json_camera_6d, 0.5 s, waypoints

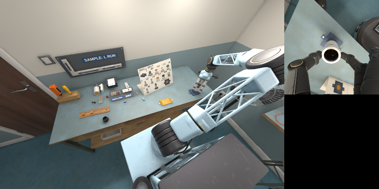R 604 -110 1001, 1 61 79, -57 65 -50, 53, tips 0 -40 176, 30 115 164, 0 36 178, -30 115 164. Base. Camera 858, 0 -62 -79
{"arm": {"position": [0.604, -0.110, 1.001], "rotation": [0.821, 0.446, -0.357, -0.571, 0.653, -0.498], "gripper": 0.053, "thumb": [0.000, -0.040, 0.176], "index": [0.030, 0.115, 0.164], "middle": [0.000, 0.036, 0.178], "ring": [-0.030, 0.115, 0.164]}, "base": [0.000, 0.000, 0.000]}

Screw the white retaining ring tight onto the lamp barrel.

{"arm": {"position": [0.604, -0.110, 1.001], "rotation": [0.024, 0.787, -0.617, -1.000, 0.021, -0.011], "gripper": 0.038, "thumb": [0.000, -0.027, 0.174], "index": [0.030, 0.100, 0.175], "middle": [0.000, 0.019, 0.174], "ring": [-0.030, 0.100, 0.175]}, "base": [0.000, 0.000, 0.000]}
